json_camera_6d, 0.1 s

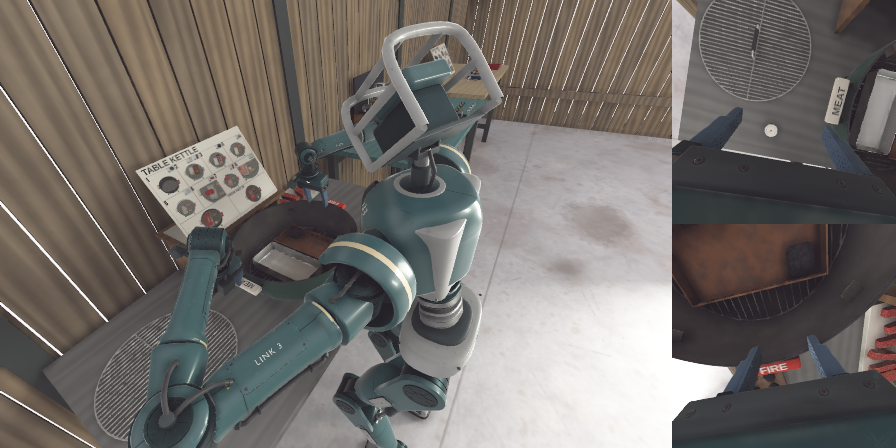R -71 -88 1136, 14 71 69, -84 -28 46, 64. L -280 176 715, -19 67 72, 53 -55 65, 110. Base. Camera 856, -7 -79 -61
{"right": {"position": [-0.071, -0.088, 1.136], "rotation": [-0.520, 0.650, -0.554, -0.842, -0.281, 0.460], "gripper": 0.064}, "left": {"position": [-0.280, 0.176, 0.715], "rotation": [-0.827, -0.503, 0.250, 0.528, -0.545, 0.651], "gripper": 0.110}, "base": [0.000, 0.000, 0.000]}

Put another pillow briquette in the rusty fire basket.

{"right": {"position": [-0.024, -0.112, 1.148], "rotation": [-0.514, 0.642, -0.570, -0.846, -0.268, 0.461], "gripper": 0.064}, "left": {"position": [-0.280, 0.176, 0.715], "rotation": [-0.827, -0.503, 0.250, 0.528, -0.545, 0.652], "gripper": 0.110}, "base": [0.000, 0.000, 0.000]}
